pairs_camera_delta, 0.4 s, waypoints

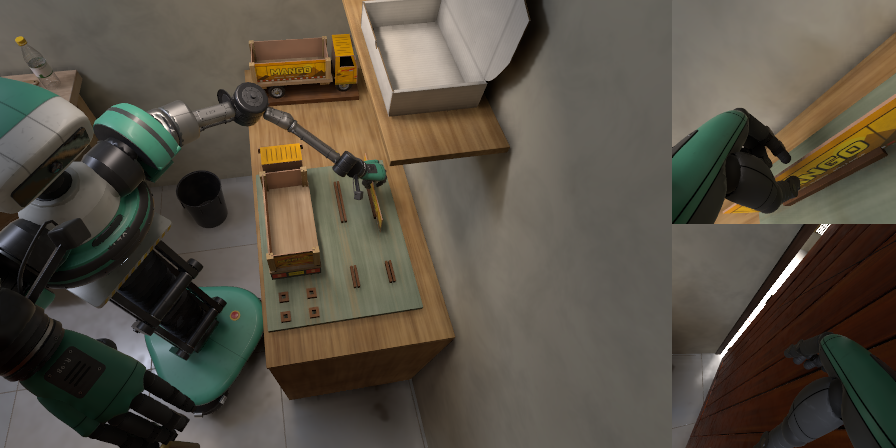R -229 194 486, -2 50 87, 88 42 -22, 96, tips 15 -12 123, 21 106 124, 4 106 125, -13 107 122, -28 104 102. L 132 -136 1427, 0 30 95, -97 23 -7, 7, tips 15 -31 124, 16 -63 125, 6 -44 74, -10 -40 66, -21 -39 60. Base. Camera 1275, 2 -50 -87

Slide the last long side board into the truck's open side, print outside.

R: position x=+0 y=+0 z=+0 | L: position x=+1 y=+7 z=+12 rotation rx=+0.0 ry=+0.1 rz=+0.0 grip=-6 thumb thumb_x=+0 thumb_y=-4 thumb_z=+0 index index_x=+0 index_y=+5 index_z=+0 middle middle_x=+0 middle_y=+0 middle_z=+0 ring ring_x=+0 ring_y=+0 ring_z=-1 little little_x=+0 little_y=+0 little_z=+0 | base forward=+0 left=+0 turn_left=+0.0
